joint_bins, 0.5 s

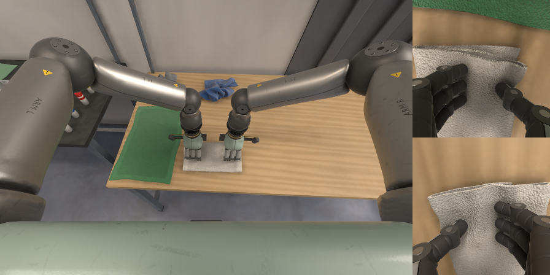R joints 92 21 -125 99 -56 -3 -10, 477 -109 827, 0 0 -100, -100 5 0, 35, tips 0 -27 145, 23 26 146, 0 26 146, -23 26 147. L joints 92 11 -124 94 -56 0 -11, 481 52 827, -1 0 -100, 100 -5 -1, 36, tips 0 28 145, 23 -26 147, 0 -26 147, -23 -26 147. Torso joints 786. Base. Head 0 57. Camera 124 0 1499, 54 0 -84, 0 -100 0

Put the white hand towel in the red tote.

128 128 128 128 128 128 128 40 128 134 128 128 123 128 128 124 128 128 122 128 128 128 128 128 128 128 128 23 128 123 128 128 134 128 128 134 128 128 133 128 128 128 128 128 128 128
